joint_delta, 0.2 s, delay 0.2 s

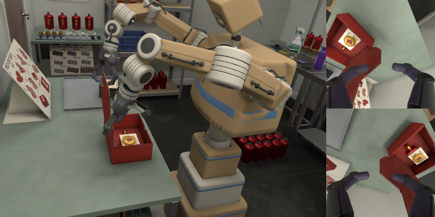R joints 122 24 -112 82 -63 23 27, 518 -173 201, 25 25 -94, -61 79 6, 48, tips 0 -32 130, 0 32 130. L joints 121 25 -111 81 -64 24 25, 520 175 202, 24 -26 -93, 61 79 -6, 48, tips 0 33 130, 0 -32 131. Torso joints 458. Base. Camera 631 918 685, -30 -83 -47, -95 29 10

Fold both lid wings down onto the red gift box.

R453435519482520457553500t500500501i500500500 L454431518480518457553499t500500500i500500500
